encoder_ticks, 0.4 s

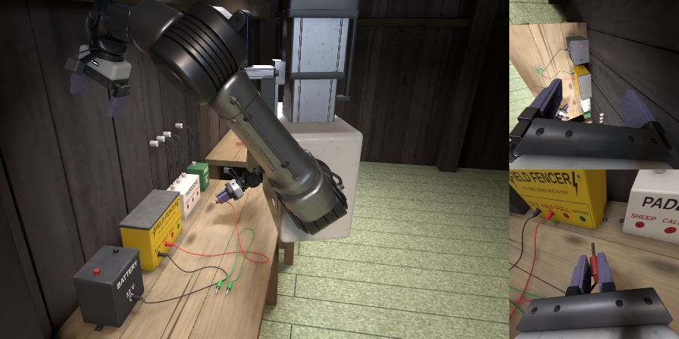R joints 14 93 -100 93 -102 -57 1, 210 -614 138, 86 17 -48, 19 -98 0, 14. L joints 146 21 -110 91 125 -74 125, 486 31 735, 38 -18 -91, 79 -45 42, 94. Torso joints 558. Base. Camera 243 834 887, -12 -91 -39, -99 13 0
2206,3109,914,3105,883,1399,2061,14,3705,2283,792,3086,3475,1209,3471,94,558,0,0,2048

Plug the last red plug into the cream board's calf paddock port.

2230,3004,911,2881,1084,1443,2180,0,3705,2283,792,3085,3475,1209,3471,94,558,0,0,2048
